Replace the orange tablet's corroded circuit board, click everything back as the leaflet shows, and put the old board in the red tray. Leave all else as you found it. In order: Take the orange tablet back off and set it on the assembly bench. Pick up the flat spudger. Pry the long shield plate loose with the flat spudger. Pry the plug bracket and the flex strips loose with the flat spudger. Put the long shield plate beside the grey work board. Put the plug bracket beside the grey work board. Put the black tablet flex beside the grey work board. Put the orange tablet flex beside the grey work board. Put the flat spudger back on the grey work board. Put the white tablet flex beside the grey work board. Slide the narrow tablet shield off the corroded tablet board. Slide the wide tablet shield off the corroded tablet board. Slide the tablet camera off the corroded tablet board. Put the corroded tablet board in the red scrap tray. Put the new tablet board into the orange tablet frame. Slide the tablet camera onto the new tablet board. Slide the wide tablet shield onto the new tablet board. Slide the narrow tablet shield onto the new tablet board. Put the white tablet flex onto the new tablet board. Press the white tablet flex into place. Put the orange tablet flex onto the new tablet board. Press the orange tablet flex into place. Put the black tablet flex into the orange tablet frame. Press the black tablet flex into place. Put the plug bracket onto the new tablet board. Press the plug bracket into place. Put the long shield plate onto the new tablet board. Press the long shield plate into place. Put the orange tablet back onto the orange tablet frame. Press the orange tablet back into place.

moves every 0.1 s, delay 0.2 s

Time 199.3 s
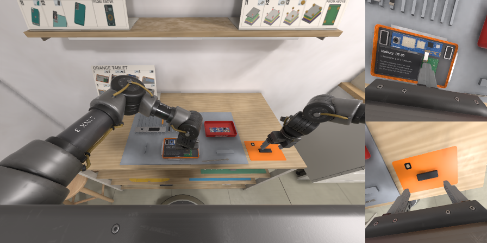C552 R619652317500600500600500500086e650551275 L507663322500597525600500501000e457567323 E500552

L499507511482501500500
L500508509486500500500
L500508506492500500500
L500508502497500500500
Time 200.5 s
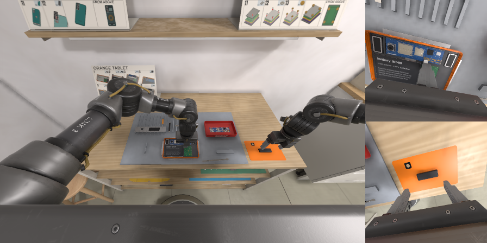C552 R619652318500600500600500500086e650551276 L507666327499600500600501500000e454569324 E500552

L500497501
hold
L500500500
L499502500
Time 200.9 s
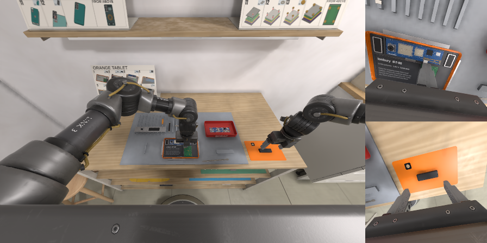C552 R619652317500600500600500500086e650551275 L507665326499600500600501500000e453569323 E500552

L500503500
L500502500
hold
hold
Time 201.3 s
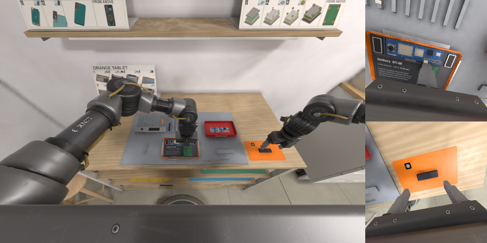C552 R619652317500600500600500500086e650551275 L506666327499600501600501500000e453569324 E500552

L499498501
L496494503499500500517
L488490510
L480488519
L470489528
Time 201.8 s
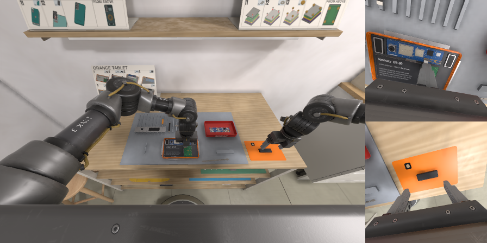C552 R619652317500600500600500500086e650551275 L506665327499600500600501500000e452568324 E500552

L463491534
L459493538
L459493539e472488502
L459493539e476486501
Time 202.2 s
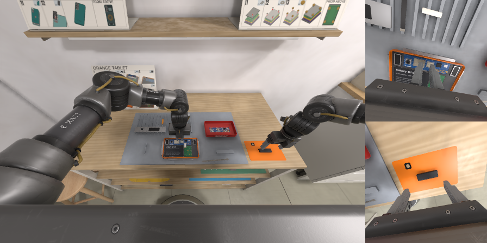C552 R619652317500600500600500500086e650551275 L495661337499600500600501500017e443564326 E500552

L459492538501500500500e478488501
L461493537
L464494533
L473495526
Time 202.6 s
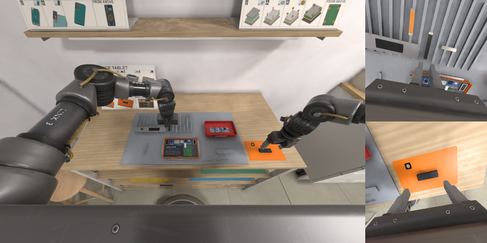C552 R619652317500600500600500500086e650551275 L481658351500600500600500500017e433559326 E500552

L482497517
L492498508
hold
hold
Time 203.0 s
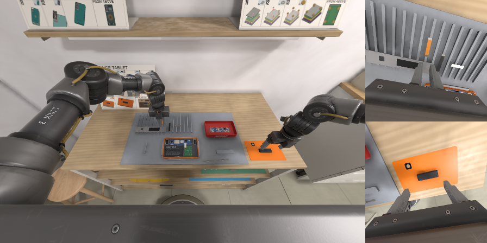C552 R620652317500600500600500500086e651551275 L469656362500600500600500500017e429558326 E500552

hold
L500504504
L500508509
L501515515
L501519519500499500500
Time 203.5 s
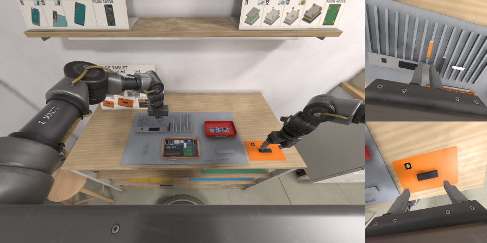C552 R619652317500600500600500500086e650551275 L467656364500600500600500500017e429558326 E500552

L502519517
L501516512
L500510506
L499506502
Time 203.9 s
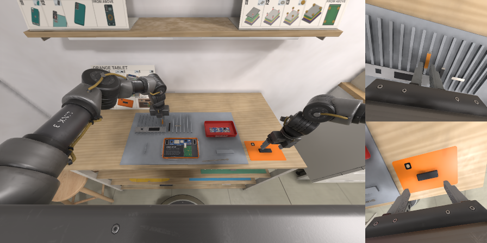C552 R619652317500600500600500500086e650551275 L468663371500600500600500501017e437564326 E500552

L500502500
hold
hold
L500500500500500500497
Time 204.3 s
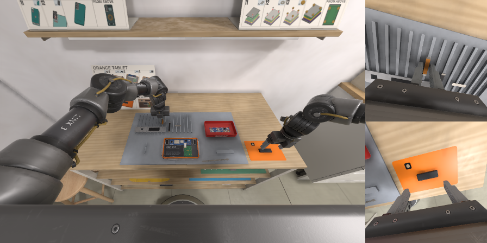C552 R619652317500600500600500500086e650551275 L468666372500600500600500501017e440567325 E500552

hold
hold
hold
L500500500500500500497
hold
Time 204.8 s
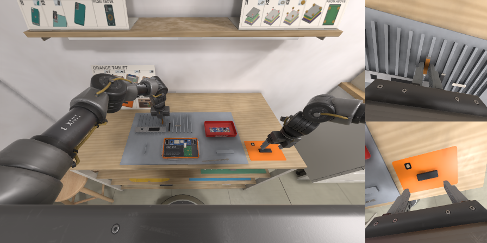C552 R619652317500600500600500500086e650551275 L468666372500600500600500501014e440567325 E500552

L500500500500500500497
hold
hold
hold
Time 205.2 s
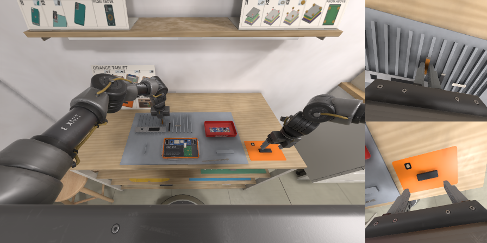C552 R619652317500600500600500500086e650551275 L468666372500600500600500501010e440567325 E500552

L500497499
L502494497
L509490490
L517490480
L527493468
L534496460
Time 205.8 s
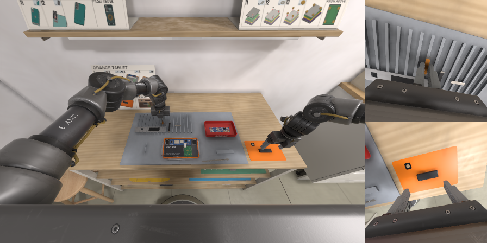C552 R619652317500600500600500500086e650551275 L468665372500600500600500501010e439565326 E500552

L540498455
L540498454
L541499453
L540499454e523501499
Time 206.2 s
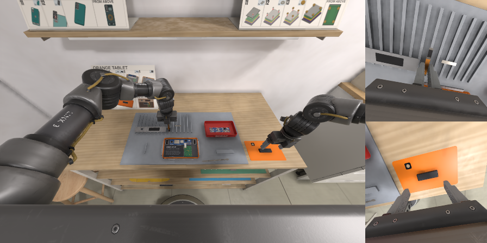C552 R619652317500600500600500500086e650551275 L480662359499600500600501501010e438563326 E500552

L539499455e526502498
L536500458
L532503463
L525506471
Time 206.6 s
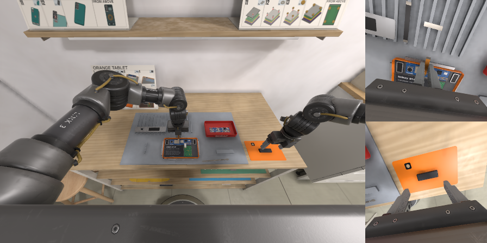C552 R619652317500600500600500500086e650551275 L496661341499600501600501501010e446564325 E500552

L516506481
L510505489499501500500
L504502495
hold
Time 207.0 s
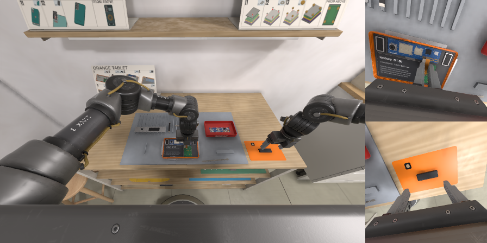C552 R619652317500600500600500500086e650551275 L508663326499600500600501501010e454568324 E500552

hold
hold
L500503501
L500506501
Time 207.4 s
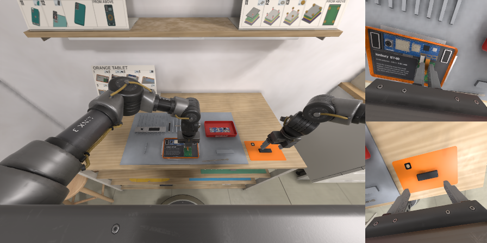C552 R619652317500600500600500500086e650551275 L509664325499600500600501500010e455568323 E500552

L500506500
L500504500501500500506
L500502500
hold
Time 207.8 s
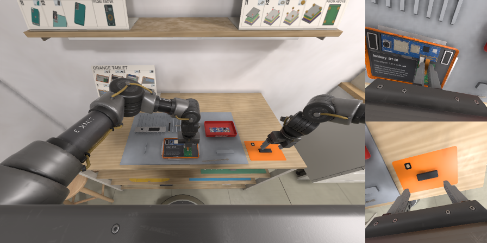C552 R619652317500600500600500500086e650551275 L509665325499600500600501500010e455569323 E500552

L499501499
L499500499
L499498499
L499495499499500500497
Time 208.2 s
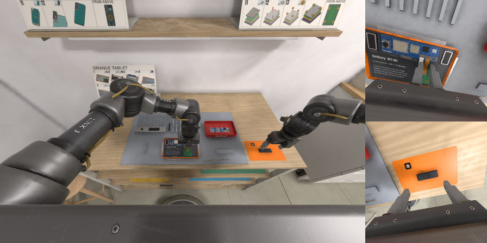C552 R619652317500600500600500500086e650551275 L509666325499600501600501500015e456570323 E500552

L501494494
L502495488500500500497
L503497484
L503497485500500499497
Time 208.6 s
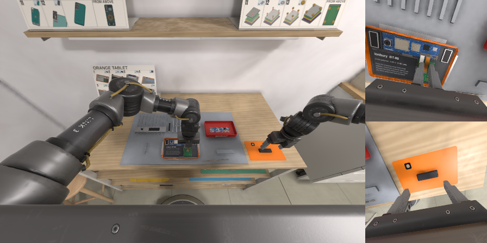C552 R619652317500600500600500500086e650551275 L509664324499600500600501500012e455569323 E500552

L502498490
L500499496500500500497
hold
hold
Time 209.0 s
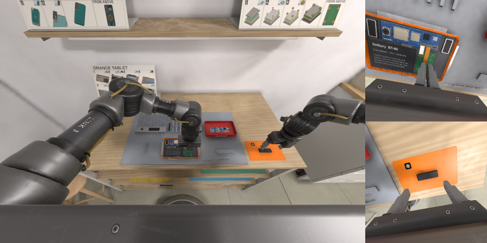C552 R619652317500600500600500500086e650551275 L510663319500600500600500500000e455569323 E500552

L500501504
L500502508
L499504513
L499505515
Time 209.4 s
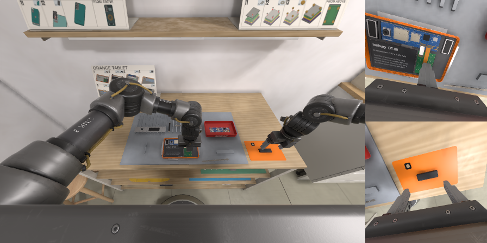C552 R619652317500600500600500500086e650551275 L510663319500600500600500500000e456569323 E500552

L499507512
L500508507
L500508503
L500508502
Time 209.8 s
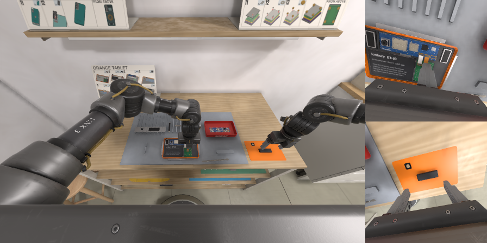C552 R619652317500600500600500500086e650551275 L510665324500600500600500500000e456570323 E500552

L500508502
hold
hold
hold
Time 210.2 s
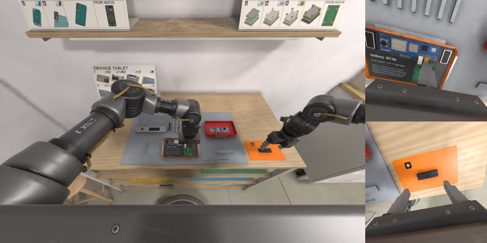C552 R620652318500600500600500500086e651551276 L510666326499600500600501500000e457571323 E500552

L500505502
L500502502
L500499502
L500497502
L500498501
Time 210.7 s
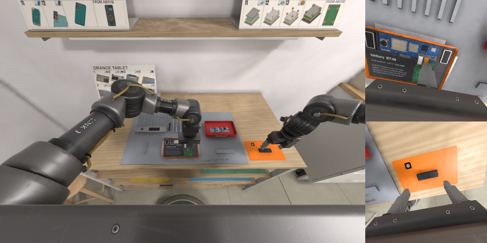C552 R619652317500600500600500500086e650551276 L510666325499600500600501500000e456570323 E500552

L500500500
L500502499
L500502500
L499502500
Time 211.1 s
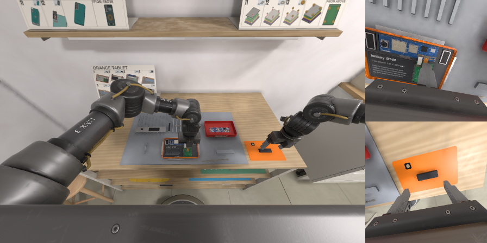C552 R619652317500600500600500500086e650551275 L510666325500600500600500500000e456570323 E500552

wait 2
L498498501
L496494503500500500517
L489490509
L481487516
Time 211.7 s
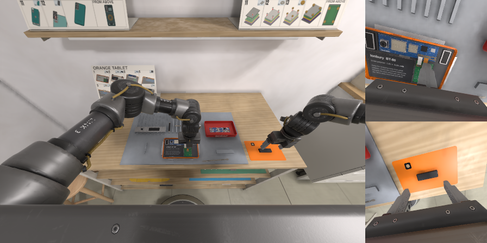C552 R619652317500600500600500500086e650551275 L510666325500600500600500500000e456570323 E500552

L470487525
L463489531
L459491534
L459491535
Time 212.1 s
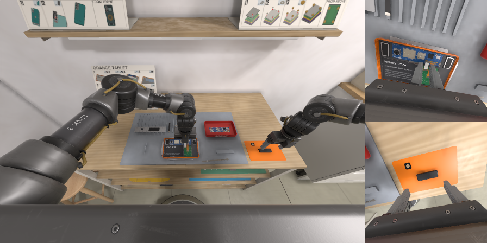C552 R619652317500600500600500500086e650551275 L505662330500600500600500500017e449566325 E500552

L461491533e472487502
L465492530e478486501
L473493523e485489501
L482496515e490495500
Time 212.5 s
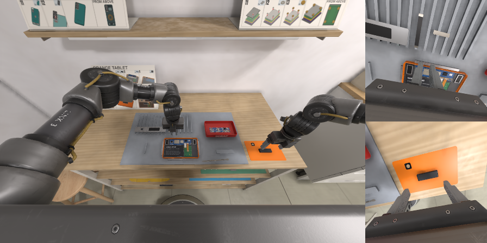C552 R619652317500600500600500500086e650551275 L487658344500600500600500500017e436562326 E500552

L491498507
hold
hold
hold
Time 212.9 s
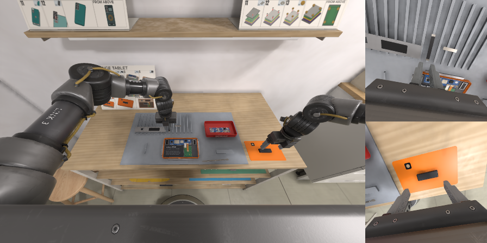C552 R619652317500600500600500500086e650551275 L479656351500600500600500500017e432559326 E500552

L501504504
L501508510
L502515517500499500500
L502519522
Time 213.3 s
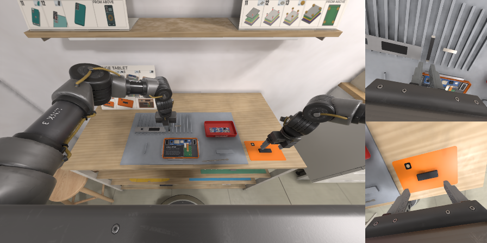C552 R619652317500600500600500500086e650551276 L479657353500600500600500500017e432559326 E500552

L502520519
L501516513
L500510506
L500505502
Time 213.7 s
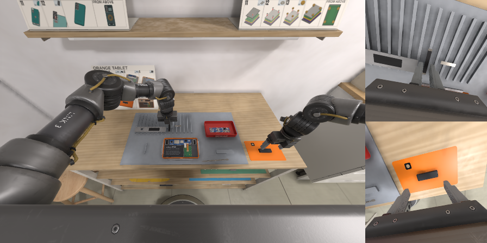C552 R619652317500600500600500500086e650551275 L480664360500600500600500501017e438564326 E500552

L500502500
hold
hold
L500500500500500500497
